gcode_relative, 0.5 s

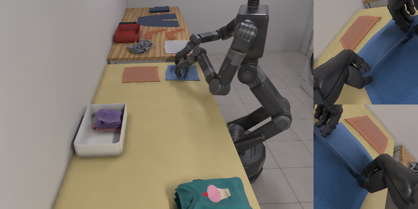R 453 -130 18, 5 1 -100, 86 52 5, 12, tips 15 28 125, 21 53 126, 4 56 125, -12 55 122, -28 57 109. L 399 38 18, 5 1 -100, -100 -5 -5, 14, tips 15 -27 125, 21 -55 126, 4 -58 126, -12 -53 122, -28 -57 109. Base. Camera -4 1647 823, 30 -79 -53, -94 -33 -3

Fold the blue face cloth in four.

T1 G91 G1 X-0.5 Y0.0 Z0.0 A0.0 B0.0 C0.0 S0.0
T1 M100 (thumb) -0.2 -0.3 -1.0
T1 M100 (index) -0.3 1.5 -0.7
T1 M100 (middle) 0.0 -3.6 -0.4
T1 M100 (ring) -0.1 -6.9 0.2
T1 M100 (little) -0.3 -6.1 0.1
T2 G91 G1 X0.3 Y0.0 Z-0.2 A0.0 B0.0 C0.0 S0.0
T2 M100 (thumb) 0.1 -1.1 -0.3
T2 M100 (index) 0.1 4.1 -1.6
T2 M100 (middle) 0.0 9.1 -0.6
T2 M100 (ring) 0.0 3.6 -0.9
T2 M100 (little) -0.1 6.1 0.1
